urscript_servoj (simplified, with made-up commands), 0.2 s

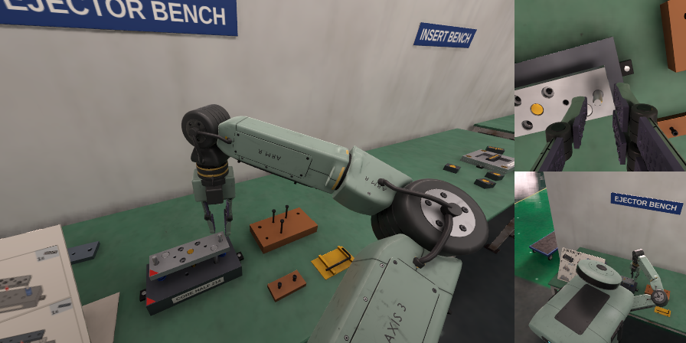R joints 69 111 -65 115 -60 101 59, 606 -31 146, 0 1 -100, -9 -100 -1, 24. Torso joints 590. Base. Camera 243 -25 495, 84 -24 -49, -27 -96 0
servoj([1.2007, 1.9442, -1.1427, 2.0000, -1.0390, 1.7675, 1.0303])
rq_move(205)
set_torso([0.590])
set_base([0.000, 0.000, 0.0000])

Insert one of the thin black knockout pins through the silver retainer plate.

servoj([1.2808, 1.8930, -1.1529, 1.9448, -1.1022, 1.8159, 0.8853])
set_base([0.000, 0.000, 0.0001])
